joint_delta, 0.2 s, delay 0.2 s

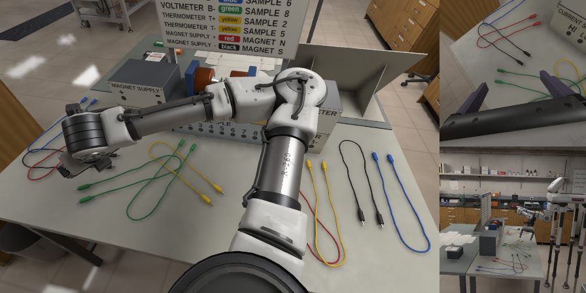R joints 14 101 -85 133 67 -68 67, 512 401 161, 30 54 -79, 87 -49 0, 110. Torso joints 607. Base. Head 12 49. Camera 247 16 596, 65 14 -75, 21 -98 0

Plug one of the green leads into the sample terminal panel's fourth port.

R448461491473512310771500 T501 B500500500 E501499
